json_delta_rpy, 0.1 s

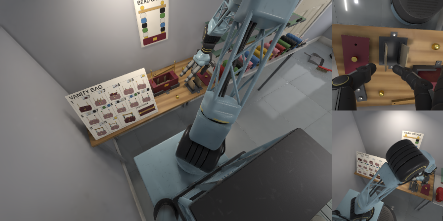R 507 -373 108, 0 8 -100, 0 100 8, 37, tips 0 -39 176, 30 123 158, 0 21 178, -30 123 158. Camera -1 170 799, 44 -25 -86, -49 -87 0

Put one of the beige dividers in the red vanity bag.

{"arm": {"position": {"x": -0.2, "y": -0.6, "z": -2.4}, "grip": 0.16, "thumb": {"thumb_x": 0.0, "thumb_y": 3.8, "thumb_z": 0.0}}}
